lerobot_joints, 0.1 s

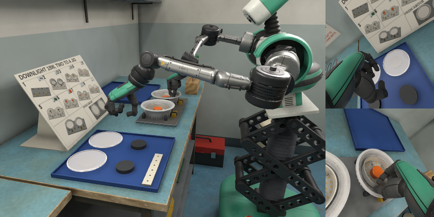R joints 116 9 -107 96 72 -99 131, 511 12 842, 0 0 -100, 71 -70 0, 0, tips 16 40 125, 16 60 126, 6 45 63, -10 43 56, -22 42 51. L joints 82 78 -60 91 72 -65 24, 590 469 904, -1 0 -100, -98 -18 1, 14, tips 17 -26 106, 18 -68 108, 6 -44 74, -10 -40 66, -21 -39 59. Torso joints 160. Base. Camera 279 1168 1229, 22 -91 -36, -97 -24 0
{"right_j1.pos": 115.5, "right_j2.pos": 8.8, "right_j3.pos": -106.6, "right_j4.pos": 96.1, "right_j5.pos": 72.4, "right_j6.pos": -98.5, "right_j7.pos": 130.8, "right_grip.pos": 0, "right_thumb_x.pos": 16.2, "right_thumb_y.pos": 39.9, "right_thumb_z.pos": 125.2, "right_index_x.pos": 15.6, "right_index_y.pos": 60.4, "right_index_z.pos": 125.6, "right_middle_x.pos": 6.5, "right_middle_y.pos": 44.8, "right_middle_z.pos": 62.8, "right_ring_x.pos": -9.9, "right_ring_y.pos": 43.0, "right_ring_z.pos": 55.6, "right_little_x.pos": -22.0, "right_little_y.pos": 42.3, "right_little_z.pos": 50.6, "left_j1.pos": 82.1, "left_j2.pos": 77.9, "left_j3.pos": -60.0, "left_j4.pos": 90.8, "left_j5.pos": 71.8, "left_j6.pos": -65.0, "left_j7.pos": 23.6, "left_grip.pos": 15, "left_thumb_x.pos": 17.3, "left_thumb_y.pos": -26.4, "left_thumb_z.pos": 106.3, "left_index_x.pos": 17.7, "left_index_y.pos": -68.1, "left_index_z.pos": 107.7, "left_middle_x.pos": 6.1, "left_middle_y.pos": -43.5, "left_middle_z.pos": 74.2, "left_ring_x.pos": -9.7, "left_ring_y.pos": -40.3, "left_ring_z.pos": 65.8, "left_little_x.pos": -21.1, "left_little_y.pos": -39.3, "left_little_z.pos": 59.4, "t1.pos": 160.0, "forward.pos": 0.0, "left.pos": 0.0, "turn_left.pos": 0.0}

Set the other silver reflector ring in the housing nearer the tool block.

{"right_j1.pos": 115.6, "right_j2.pos": 8.6, "right_j3.pos": -106.5, "right_j4.pos": 95.8, "right_j5.pos": 72.4, "right_j6.pos": -98.7, "right_j7.pos": 130.7, "right_grip.pos": 7, "right_thumb_x.pos": 17.2, "right_thumb_y.pos": 31.1, "right_thumb_z.pos": 125.5, "right_index_x.pos": 15.7, "right_index_y.pos": 61.1, "right_index_z.pos": 126.4, "right_middle_x.pos": 6.4, "right_middle_y.pos": 44.8, "right_middle_z.pos": 62.7, "right_ring_x.pos": -10.0, "right_ring_y.pos": 43.2, "right_ring_z.pos": 55.5, "right_little_x.pos": -21.7, "right_little_y.pos": 42.3, "right_little_z.pos": 50.5, "left_j1.pos": 82.1, "left_j2.pos": 77.9, "left_j3.pos": -59.9, "left_j4.pos": 90.8, "left_j5.pos": 71.9, "left_j6.pos": -65.0, "left_j7.pos": 23.6, "left_grip.pos": 15, "left_thumb_x.pos": 17.2, "left_thumb_y.pos": -25.7, "left_thumb_z.pos": 106.0, "left_index_x.pos": 17.3, "left_index_y.pos": -68.3, "left_index_z.pos": 107.5, "left_middle_x.pos": 6.1, "left_middle_y.pos": -43.4, "left_middle_z.pos": 73.7, "left_ring_x.pos": -9.8, "left_ring_y.pos": -40.3, "left_ring_z.pos": 65.3, "left_little_x.pos": -20.8, "left_little_y.pos": -39.4, "left_little_z.pos": 59.4, "t1.pos": 159.9, "forward.pos": 0.1, "left.pos": -0.1, "turn_left.pos": 0.0}
